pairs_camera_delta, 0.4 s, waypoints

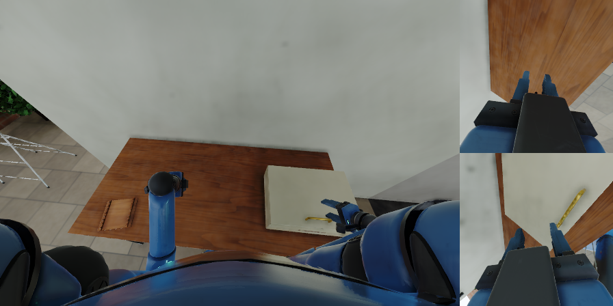R 422 240 660, -23 2 97, 35 94 6, 54. L -214 144 692, -2 22 98, 4 97 -22, 30. Base. Camera 948, 0 -60 -80

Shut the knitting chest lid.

R: position x=-24 y=-34 z=-5 rotation rx=-0.2 ry=+2.5 rz=-11.9 grip=+4 | L: position x=-1 y=-1 z=+0 | base forward=+0 left=+0 turn_left=+0.0
